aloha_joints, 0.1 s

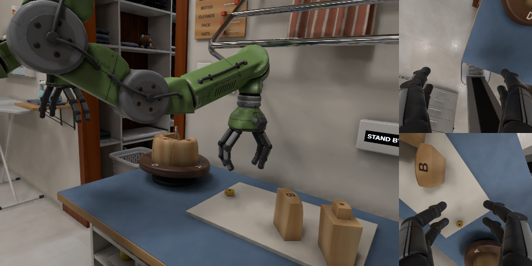R joints 32 -23 71 62 125 143 -36, 407 -394 172, 0 2 -100, -62 78 2, 68, tips 18 -43 146, 18 42 147, -18 42 147, -18 -42 147. L joints -6 -58 93 84 105 165 -159, 349 170 251, 0 0 -100, 0 -100 0, 126, tips 18 74 147, 18 -74 147, -18 -74 147, -18 74 147. Torso joints 829. Base. Camera -302 -556 403, 90 37 -21, 39 -92 4
[-0.101, -1.009, 1.618, 1.458, 1.833, 2.877, -2.779, 1.00, 0.018, 0.074, 0.147, 0.018, -0.074, 0.147, -0.018, -0.074, 0.147, -0.018, 0.074, 0.147, 0.555, -0.401, 1.236, 1.080, 2.184, 2.490, -0.628, 0.54, 0.018, -0.043, 0.146, 0.018, 0.042, 0.147, -0.018, 0.042, 0.147, -0.018, -0.042, 0.147, 0.829, 0.000, 0.000, 0.000]

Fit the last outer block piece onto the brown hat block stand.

[-0.102, -1.009, 1.619, 1.456, 1.832, 2.877, -2.779, 1.00, 0.018, 0.074, 0.147, 0.018, -0.074, 0.147, -0.018, -0.074, 0.147, -0.018, 0.074, 0.147, 0.670, -0.272, 1.143, 1.018, 2.219, 2.422, -0.606, 0.54, 0.018, -0.042, 0.146, 0.018, 0.042, 0.147, -0.018, 0.042, 0.147, -0.018, -0.042, 0.147, 0.829, 0.000, 0.000, 0.000]
